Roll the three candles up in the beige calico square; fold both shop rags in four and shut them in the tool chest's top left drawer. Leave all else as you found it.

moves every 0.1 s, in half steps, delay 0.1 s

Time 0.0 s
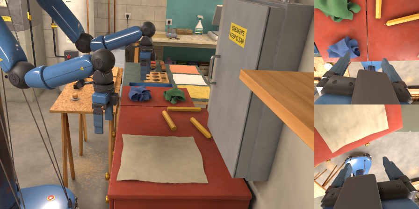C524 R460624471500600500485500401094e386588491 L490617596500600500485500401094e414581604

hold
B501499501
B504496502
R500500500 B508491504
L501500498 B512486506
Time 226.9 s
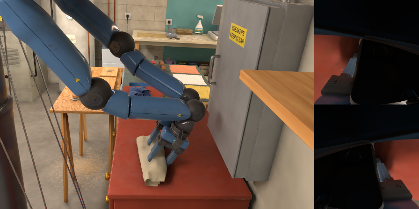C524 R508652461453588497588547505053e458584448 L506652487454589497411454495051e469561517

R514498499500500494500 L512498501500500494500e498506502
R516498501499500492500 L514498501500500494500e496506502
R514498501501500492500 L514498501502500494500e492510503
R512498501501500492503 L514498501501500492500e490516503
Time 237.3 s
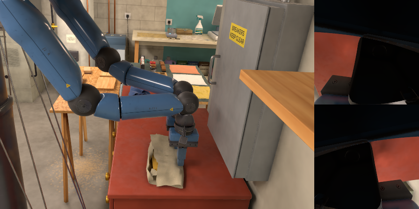C524 R528652462500600500600500505000e450589447 L527652489500600500400500494000e456577521

R494480500 L496478500
R490472501 L492472501
R480468500500500498500 L482470499500502498500
R470470498500500496500 L470470500500502496500
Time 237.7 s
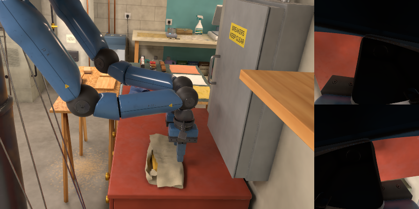C524 R526646462501600500600499505000e447590447 L525646488501600500400501495000e452580522

R458474497500500494500 L456474500500500494500
R446478496502500494500 L446476496500500494500
R440480497502500494500 L440480497502500494500
R438482497499500492500 L440482497501500492500
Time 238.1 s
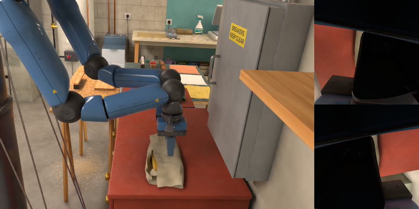C524 R517641461505600500600495505000e438594445 L516641488505600500400505495000e443587524

R440482497499500492500 L439484495499500492500
R440484497502500494500 L440484497499500492500
R446486496502500494500 L446486498502500494500
R454488498500500494500 L454488498502500496500
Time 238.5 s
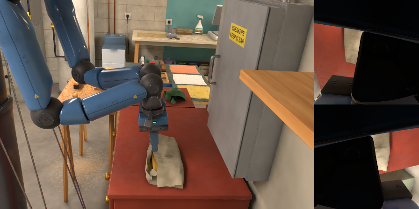C524 R502637460512599501599488505000e420600442 L501637488512599500401512495000e428595529

R468490499500500496500 L468490497500500496500
R482494499 L480494498
R492498501500500500500 L492498501
hold
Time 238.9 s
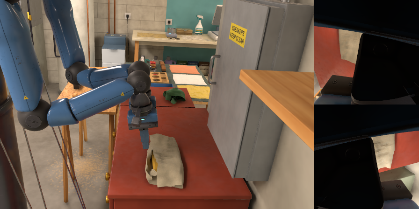C524 R497635460514599501599486505000e415600441 L496635487514599500401514495000e423596530

hold
hold
R504502500
R510506499500500502500
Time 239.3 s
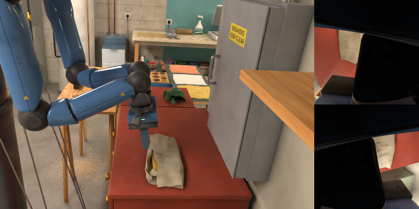C524 R498636460514599501599486505000e415600441 L496635487514599500401514495000e423596530

R522512498500500506500
R532518499499500510500
R540522501499500510500
R544524500499500510500
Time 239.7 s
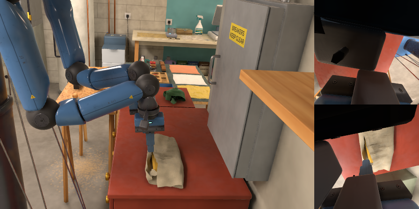C524 R504639460508600500600492505000e424599443 L496635487514599500401514495000e423596530

R542526501499500510500
R538524501501500508500
R532522501500500506500
R526522500
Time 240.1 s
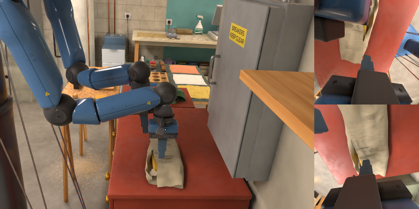C524 R513645460501600500600499505000e435596444 L496635487514599500401514495000e424596530

R520520500
R514516501500500500500
R510512501
R506506502
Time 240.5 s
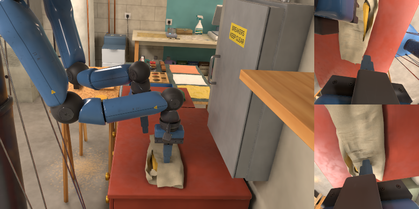C524 R516649460500600500600500505000e438595445 L496635487514599500401514495000e423596530

R502502500
hold
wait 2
R500502500
hold
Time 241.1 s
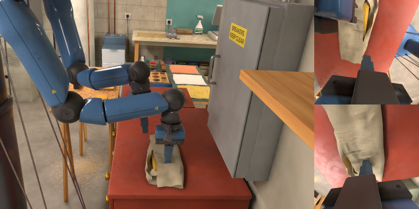C524 R517649460500600500600500505000e438595445 L496635487514599500401514495000e424596530

R500502500
R500502500
R498504500
hold
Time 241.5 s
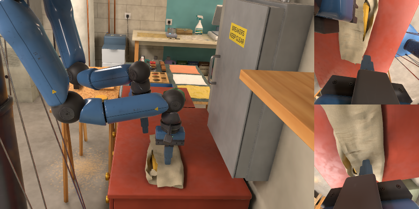C524 R517650460500600500600500505000e438595445 L496635487514599500401514495000e424596530

R500502500
R498504500
R492504501
R488502501
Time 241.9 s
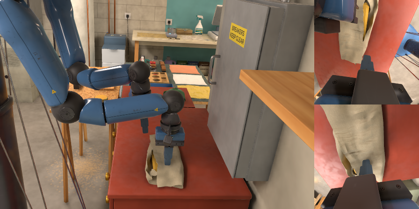C524 R517651460500600500600500505000e438595445 L496635487514599500401514495000e424596530

R486504499
R486504499
R484504499
R486504499
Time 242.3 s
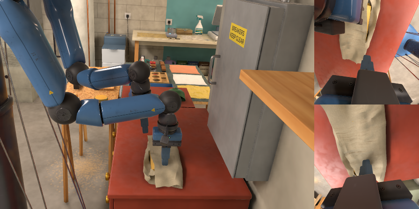C524 R514651460501600500600499505000e436596445 L496635487514599500401514495000e424596530

R486504499
R486502499
R486504499
R488504499
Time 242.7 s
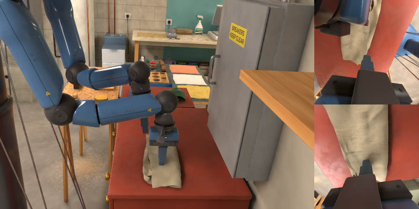C524 R511651460500600500600499505000e432597444 L496635487514599500401514495000e424596530

hold
hold
hold
hold
R498500500 L500504500
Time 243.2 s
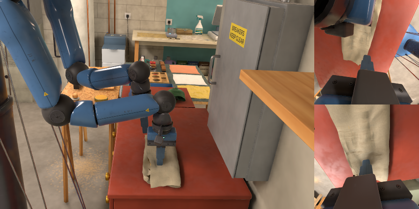C524 R510651460501600500600499505000e432597444 L496635487514599500401514495000e423596530

R498494500500500498500 L500508500
R494486500500500496500 L500514500
R488482499500500494500 L500516500
R480480498502500494500 L500518500
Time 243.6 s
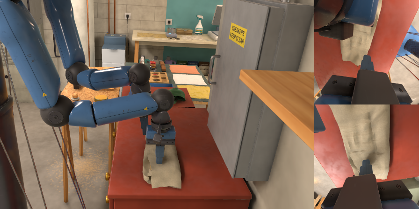C524 R509649460503600500600497505000e429598444 L496638487514599500401514495000e423597530

R476480498501500492500 L500516500
R470484498499500492500 L500512500
R468488499499500492500 L502510500
R472490498501500492500 L502510500
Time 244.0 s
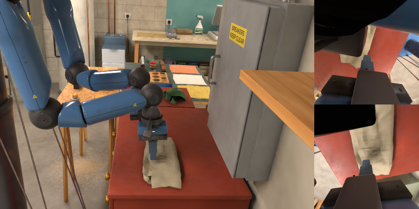C524 R503645460508600500599492505000e422599442 L496641487514599500401514495000e423597531

R476490498502500494500 L502508500
R482492499500500496500 L502504500
R488496499 L502502500
R494498500500500498500 L500502500
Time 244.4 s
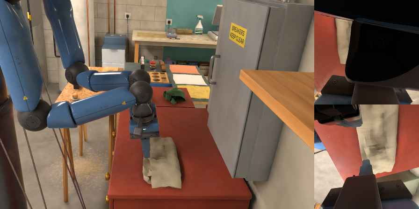C524 R498643459513599501599487505000e414600441 L497643487514599500401514495000e423597531

hold
hold
hold
R500504500 L500502500
R500508500 L500508500
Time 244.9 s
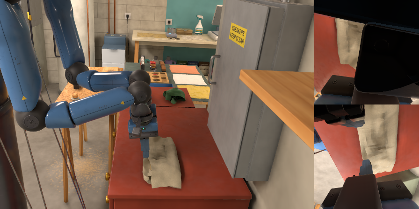C524 R498643459514599501599486505000e414601441 L497643487514599500401514495000e423597531

R500514500 L502514500
R500520500 L502520502
R500524500 L502522502
R500524500 L502524500
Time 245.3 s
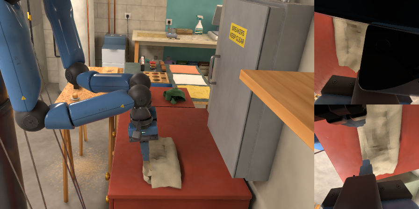C524 R498648459513599501599487505000e413601440 L497647487514599500401514495000e423597531

R500522500 L504522500
R500518500 L502518500
R502516500 L502516500
R502514500 L502516500
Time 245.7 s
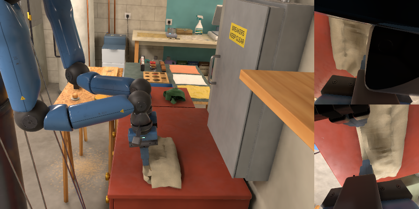C524 R498652459513599501599487505000e413601440 L498651487514599500401514495000e423597531

R502512500 L502512500
R502510500 L502510500
R502508500 L500508500
L500504500
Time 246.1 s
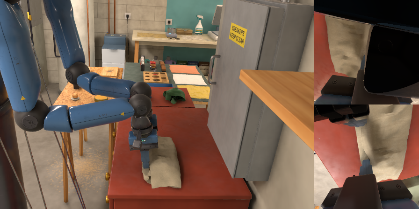C524 R499655459514599501599486505000e413601440 L498654487514599500401514495000e423596531

hold
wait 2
R500502502 L500502500
R500506502
R500506500 L500502500
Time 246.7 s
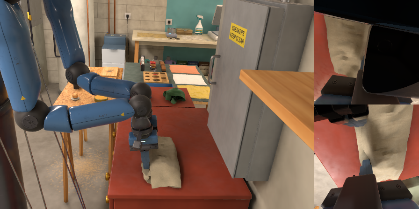C524 R499655459514599501599486505000e413601440 L498655487514599500401514495000e423596531

R500504500 L500502500
R500504500 L500502502
R500506500 L500502502
L500502500
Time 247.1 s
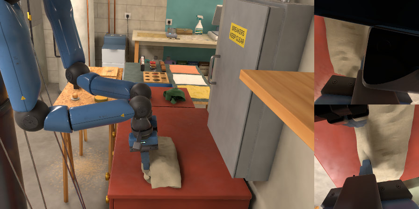C524 R499656459514599501599486505000e413601440 L498655487514599500401514495000e423596531

R500504500500500500510 L502502500500500500510
R498504500500500500507 L500502500500500500507
R496504498500500500510 L498502500500500500510
R494504498 L494502498
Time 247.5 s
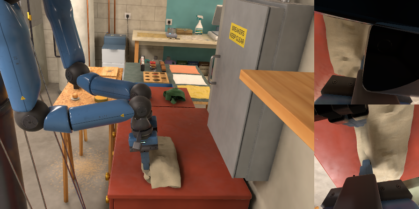C524 R499656459514599501599486505000e413601440 L498656487514599500401514495000e423597531

R490504499500500502507 L494502498500500500505
R492504499 L494502500
R492504499500500500505 L496504500500500500513
R492504499 L496504498
